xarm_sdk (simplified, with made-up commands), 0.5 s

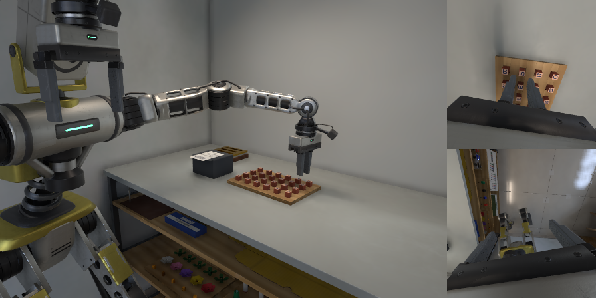R 313 -135 336, 0 0 -100, 0 -100 0, 110. L 533 492 75, 0 0 -100, -41 -91 0, 24. Base. Camera 724 -478 396, -43 87 -25, 89 45 0
right.set_servo_cartesian([313.0, -135.1, 336.1, -179.9, 0.0, 0.0])
right.set_gripper_position(850)
left.set_servo_cartesian([532.6, 492.2, 75.4, 179.8, 0.1, -24.4])
left.set_gripper_position(185)
base.move(0.0, 0.0, 0.0)

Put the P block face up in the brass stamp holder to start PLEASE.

right.set_servo_cartesian([312.8, -135.3, 336.3, -179.9, 0.0, 0.0])
left.set_servo_cartesian([537.7, 489.3, 54.6, 179.9, -0.1, -18.9])
